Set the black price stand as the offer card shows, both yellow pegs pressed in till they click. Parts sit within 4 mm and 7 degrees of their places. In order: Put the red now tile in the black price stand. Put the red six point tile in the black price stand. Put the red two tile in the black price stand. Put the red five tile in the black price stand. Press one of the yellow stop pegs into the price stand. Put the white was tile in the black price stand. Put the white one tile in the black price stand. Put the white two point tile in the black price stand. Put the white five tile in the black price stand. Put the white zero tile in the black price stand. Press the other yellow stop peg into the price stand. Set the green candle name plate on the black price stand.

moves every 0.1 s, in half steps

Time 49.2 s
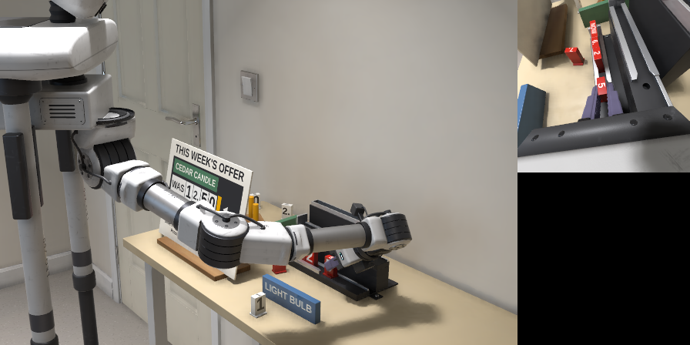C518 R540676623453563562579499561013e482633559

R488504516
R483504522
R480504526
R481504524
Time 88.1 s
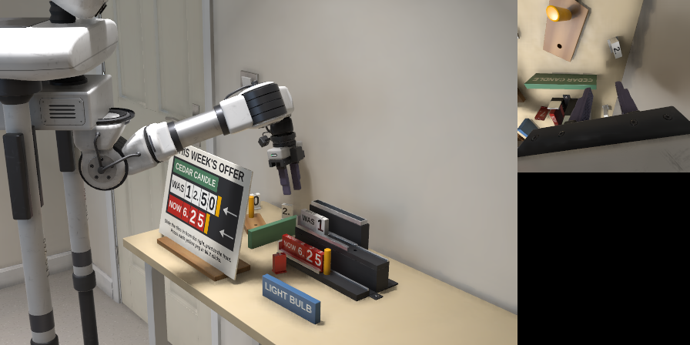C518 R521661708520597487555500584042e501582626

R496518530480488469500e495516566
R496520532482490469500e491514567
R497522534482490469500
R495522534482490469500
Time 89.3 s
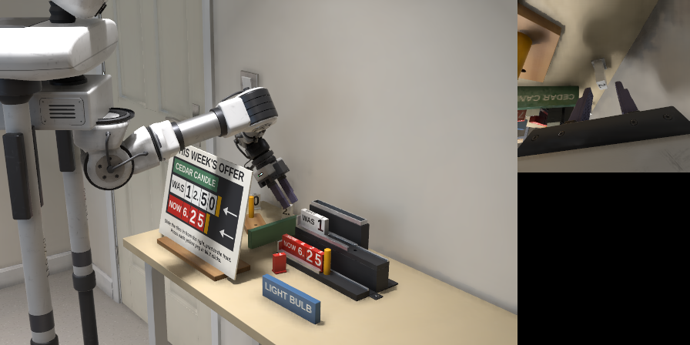C518 R521676720552581473545500589042e496590653

R511538493
R506526497
R502516498
R502508500500498500500
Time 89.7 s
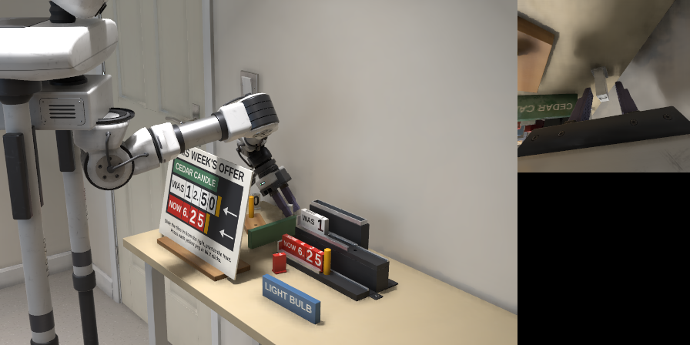C518 R522681719552581474545500589042e497594653

hold
R500500500
R500500500500500500460
R500500500500500500460
R500500500500500500460
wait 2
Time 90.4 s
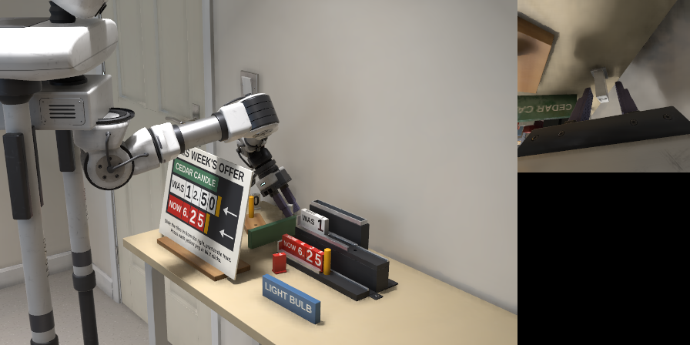C518 R522681719553581474544500590038e497594653

hold
R500500500500500500470
hold
R500496500
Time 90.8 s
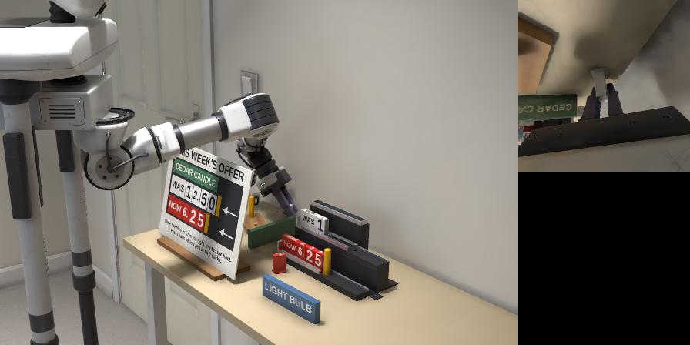C518 R522681719553581474544500590013e497594653

R500478500
R501458496
R506440487500502500500
R512428473
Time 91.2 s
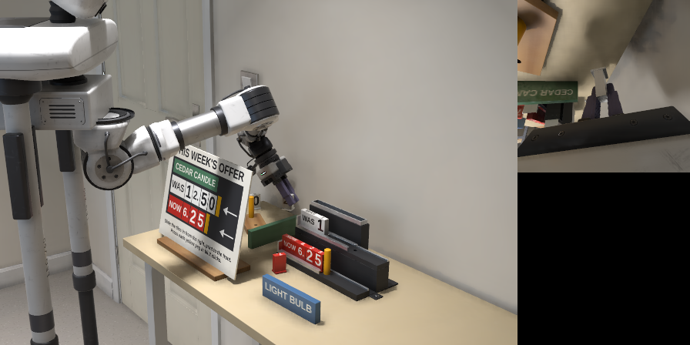C518 R523671717553581474545500589013e497589650

R523424453500506500500
R529428437500508500500e514470427
R532434426500510500500e515480419
R535442418500512500500e509474422
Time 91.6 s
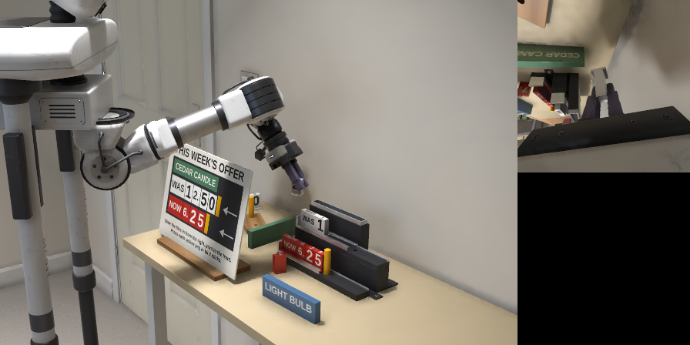C518 R530655702551581471550499587013e499581635

R538448416498512500500e509488418
R538452414500512500500e505492418
R540460411500512500500e497482421
R541462409498512500500e492480424
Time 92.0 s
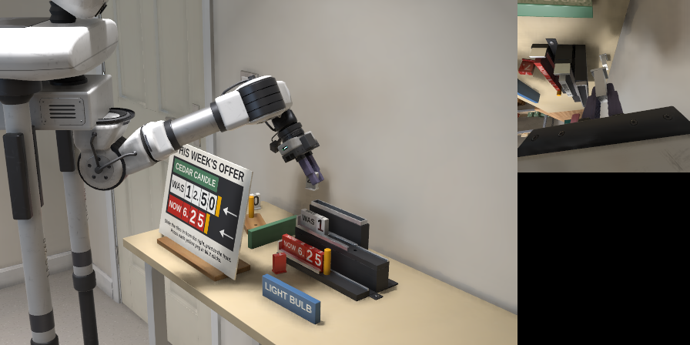C518 R538645683548581467557499582013e499577617

R539466408498512500500e497502421
R539470406500512500500e495506421
R541474405500512500500e488496428
R541476405500512500500
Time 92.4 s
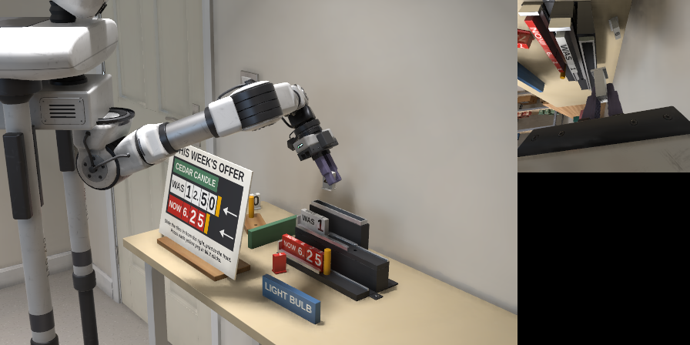C518 R547639663545581462565500576013e498577600

R539482404500512500500
R539488404500512500500
R541494405500512500500
R542498403498512500500e486520442
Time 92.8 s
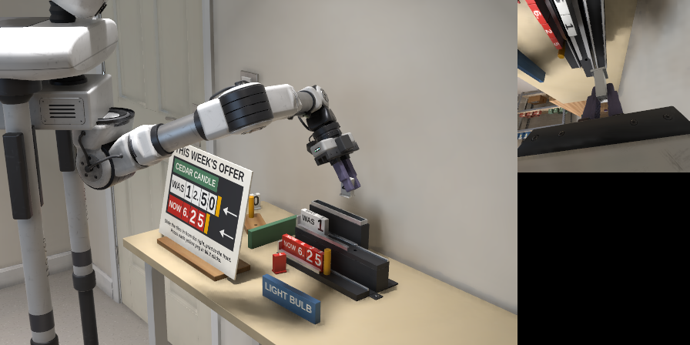C518 R556636641541581459571500570013e493575587

R538508402498512500500e490538440
R535522406500512500500e487532446
R530542413500512500500e490528458
R522560428500510500500
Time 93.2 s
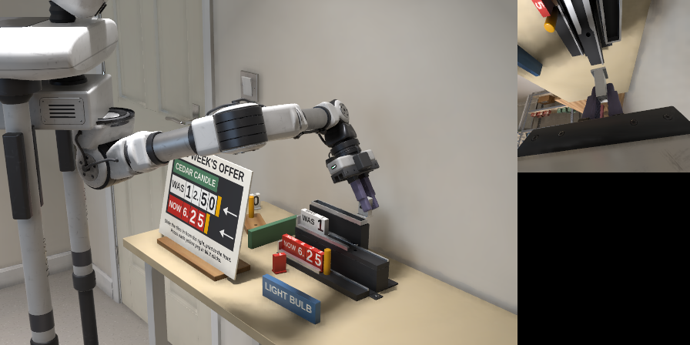C518 R563643622537581455577500563013e491582575

R510574457500508500500
R498578484
R490568503
R489550509500502500500
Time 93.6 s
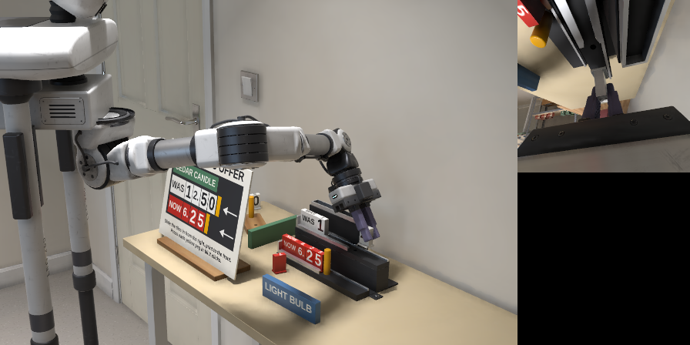C518 R563659618536581454579500561013e492589573

R493524507
R497508504500500500500
hold
hold
